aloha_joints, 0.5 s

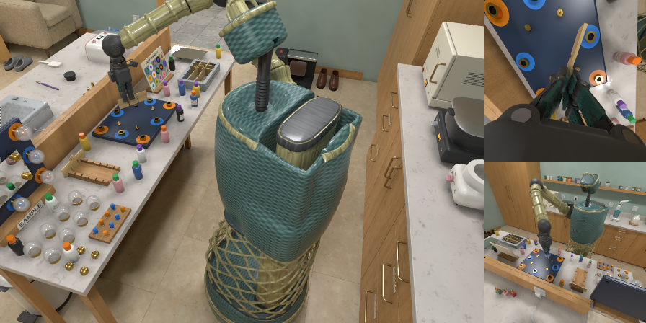R joints 130 13 57 97 130 69 -12, 698 83 175, -1 -1 -100, -97 24 1, 3. Torso joints 557. Base. Camera -458 755 1015, 43 -57 -70, -78 -63 2
[2.276, 0.230, 0.988, 1.690, 2.262, 1.208, -0.211, 0.03, 0.557, 0.000, 0.000, 0.000]

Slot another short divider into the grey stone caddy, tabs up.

[2.328, 0.390, 0.870, 1.746, 2.250, 1.216, -0.120, 0.00, 0.557, 0.000, 0.000, 0.000]
